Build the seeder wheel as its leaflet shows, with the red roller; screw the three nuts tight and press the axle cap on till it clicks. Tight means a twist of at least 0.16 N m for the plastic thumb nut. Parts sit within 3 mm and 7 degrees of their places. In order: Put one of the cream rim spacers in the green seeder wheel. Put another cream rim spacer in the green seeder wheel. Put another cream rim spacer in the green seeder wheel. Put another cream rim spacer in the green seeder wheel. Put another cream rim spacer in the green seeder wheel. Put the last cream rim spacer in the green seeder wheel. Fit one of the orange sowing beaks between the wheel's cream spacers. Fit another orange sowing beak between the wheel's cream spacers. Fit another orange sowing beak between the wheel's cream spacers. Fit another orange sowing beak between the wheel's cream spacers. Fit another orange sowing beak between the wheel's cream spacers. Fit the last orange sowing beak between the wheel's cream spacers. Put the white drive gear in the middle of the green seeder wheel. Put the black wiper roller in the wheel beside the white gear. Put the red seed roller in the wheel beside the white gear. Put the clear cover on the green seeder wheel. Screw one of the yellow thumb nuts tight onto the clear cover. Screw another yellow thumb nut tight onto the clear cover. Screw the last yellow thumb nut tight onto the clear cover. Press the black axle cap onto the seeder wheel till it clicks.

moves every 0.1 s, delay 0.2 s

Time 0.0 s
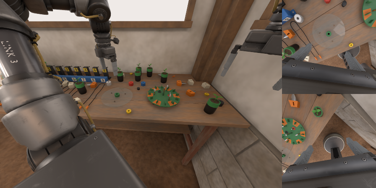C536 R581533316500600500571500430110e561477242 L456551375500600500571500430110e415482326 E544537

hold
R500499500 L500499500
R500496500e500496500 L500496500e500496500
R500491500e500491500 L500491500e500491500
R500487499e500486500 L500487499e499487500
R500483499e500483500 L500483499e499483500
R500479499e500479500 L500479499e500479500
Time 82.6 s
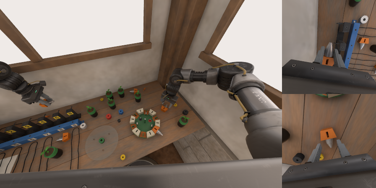C549 R551660358500600500421500562050e596562329 L347628343511599511526507404029e349542278 E497550

L565499471498538500500
L565500472499538500500
L566501475499538500500
L567501478499539499500e511494519
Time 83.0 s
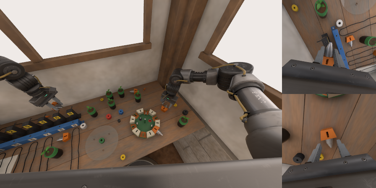C549 R551661358500600500421500562050e596562329 L371627332513599497473500404029e350539279 E497550

L568501479499539499500e518491528
L568500480499539499500
L569500481499538499500
L569500483500538499500
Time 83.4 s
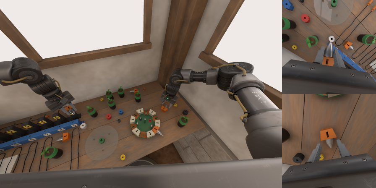C549 R551661358500600500421500562050e596562329 L397627323509599490429500430029e354536285 E497550

L570501485499538499500e548493550
L570500487499538499500e557492551
L570500489499539500500
L570500490500538499500
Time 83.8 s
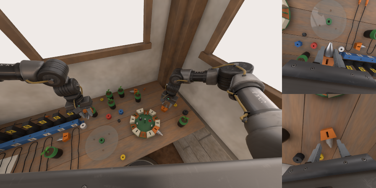C549 R551661358500600500421500562050e596562329 L424627317503599487403500475029e368534302 E497550

L570500492500538499500
L569500493500538499500e580497533
L567502495500538500500e582497526
L564508496500539500500e580503519
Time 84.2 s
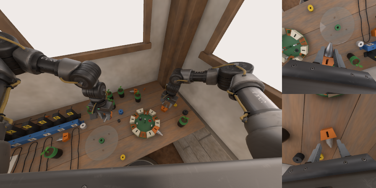C549 R551661358500600500421500562050e596562329 L451627313496599487404500527029e395532320 E497550

L554523498500541500500e572516513
L540537499500541499500e559526508
L520547500500536499500
L506545500500528499500
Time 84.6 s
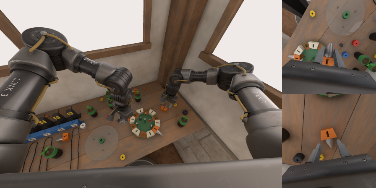C549 R551660358500600500421499562050e595562329 L474632312489599491432499573029e426533328 E497550

L498537501500519499500
L498527500501512499500
L499518500
L500511500
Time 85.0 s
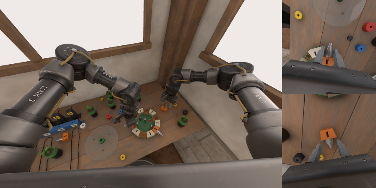C549 R551660358500600500421500562050e596562328 L478649312487599494462500593029e438546330 E497550

L500505500500500500500
hold
hold
hold
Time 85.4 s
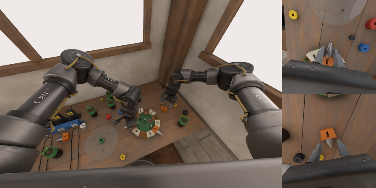C549 R551660358500600500421500562050e596562329 L478653312487599495465500594029e438550330 E497550

hold
R500501500 L500501500
R498502500500500499500 L500503500500501500500
R497504501 L500505500
R498505501 L500506500500501500500
R500506500 L500506500
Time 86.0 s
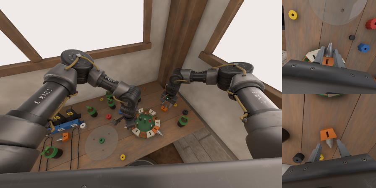C549 R551661358500600500421500562050e595562329 L477653312487599495465500594029e438551330 E497550

R500506499 L500506500
R500506499 L500506500
R500506500 L500506499
R500506500 L500506499
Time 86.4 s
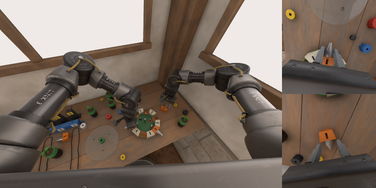C549 R550663358501600500421500562050e594563329 L478656312487599495466500594029e439553330 E497550

R500506500 L500506500
R500506500 L500506500
R500506500 L500506500
R500506500 L500506500
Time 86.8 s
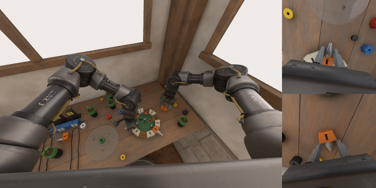C549 R550665358500600500421500562050e594565329 L478658312487599495466500594029e439555329 E497550

R500506500 L500506500
R500505500 L500505500
hold
hold
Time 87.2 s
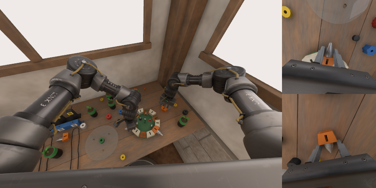C549 R550668358501600500421500562050e593567329 L478661312487599495466500594029e439557329 E497550

hold
R500499500500500500477 L500500500500500500521
hold
hold
hold
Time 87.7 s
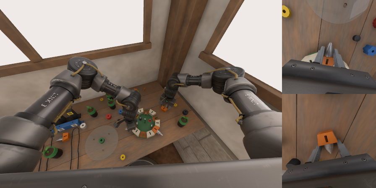C549 R550669358501600500421500562050e593567329 L478661312487599495466500594029e439557329 E497550

hold
hold
R499496500 L499496500
R499487500499499501500 L499487500
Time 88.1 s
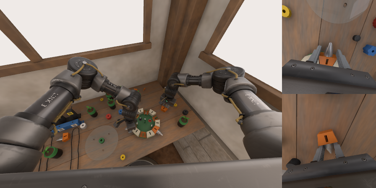C549 R550669358501600500421500562030e593567329 L478661312487599495466500594050e439557329 E497550

R499473500499497501500e506479501 L494478499
R500457499500494500500e509468501 L481473496
R497445497500490500500e507460502 L464475494501499499500
R487440493500487500500 L446485492501499498500
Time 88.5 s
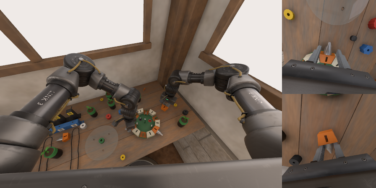C549 R550662358500600499420500560029e594564329 L476656312487599495466500594050e438554329 E497550

R473446486500485500500 L436495491501499498500
R456466476500485499500e473469508 L432500490500499498500e429496488
R444485469499485499500e458481511 L432500491500499498500e427495482
R439496466499486500500e451491512 L433500491500499498500e420504472
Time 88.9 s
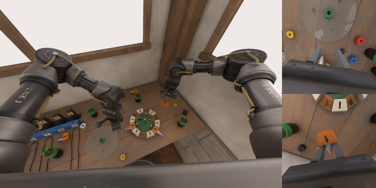C549 R544641355499600500411499545029e595549330 L455651309490599497465499594050e418549329 E497550

R440499466499487500500 L434500490501499498500e418508461
R443502467500488500500 L433501489501499498500
R451505472500489500500 L434500490501499498500e422504443
R465508480500491501500 L433499491501499498500
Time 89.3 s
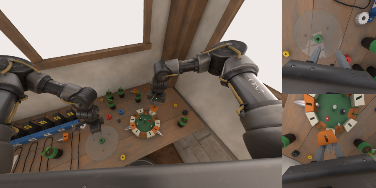C549 R521639342500600500404500527029e578544334 L429651305493600497464500593050e388549318 E497550

R480513488499494501500 L434500490501499498500
R493514495 L434500490
R499510499500499500500 L434499491501499499500
R501505500 L435500491501499498500
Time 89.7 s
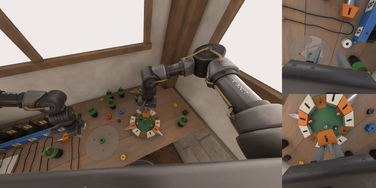C549 R508643335500600499401500517029e564548335 L403651302496600498463500593050e359550293 E497550

L436502490501499498500e473509427
L440507491501499498500e482509440
L450513492
L470519497
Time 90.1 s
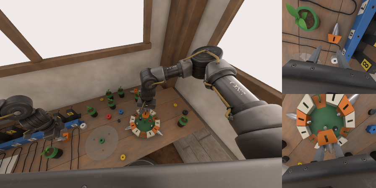C549 R508644334500600500401500516029e562549335 L377651298499600500461500592050e343550264 E497550

L487521498
L497517500
L500511500
hold
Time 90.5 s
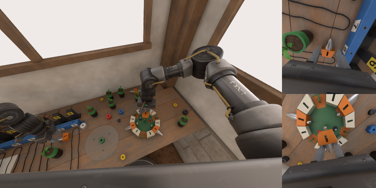C549 R508644334500600500401500516029e562549335 L366658296500600500461500592050e340553254 E497550

hold
L501500500
hold
hold
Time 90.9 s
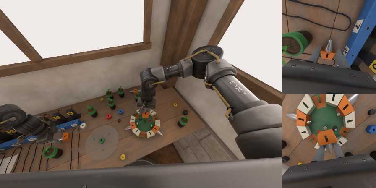C549 R508644335500600500401500516029e562549335 L366660297500600500461500592050e341554255 E497550

hold
R502502509
R504505520
R506509534
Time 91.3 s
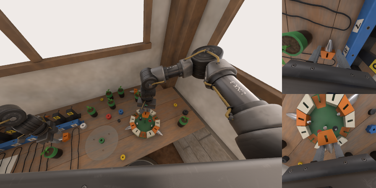C549 R508644335500600500401500516029e562549335 L366661297499600500461500592050e341554255 E497550

R507511541
R506514535
R504515523
R502514510
